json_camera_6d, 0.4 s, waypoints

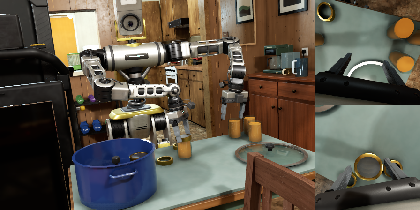R 115 137 1289, 25 96 12, -48 23 -85, 86. L 348 52 1361, -5 96 28, 94 -5 33, 84. Base. Camera 492, -9 -98 -18
{"right": {"position": [0.115, 0.137, 1.289], "rotation": [0.843, -0.154, -0.515, -0.477, 0.226, -0.849], "gripper": 0.086}, "left": {"position": [0.348, 0.052, 1.361], "rotation": [-0.331, -0.283, 0.900, 0.942, -0.047, 0.331], "gripper": 0.084}, "base": [0.000, 0.000, 0.000]}

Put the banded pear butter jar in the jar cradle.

{"right": {"position": [0.115, 0.136, 1.290], "rotation": [0.850, -0.124, -0.512, -0.478, 0.227, -0.849], "gripper": 0.055}, "left": {"position": [0.449, 0.050, 1.399], "rotation": [-0.743, -0.298, 0.600, 0.659, -0.171, 0.732], "gripper": 0.084}, "base": [0.000, 0.000, 0.000]}
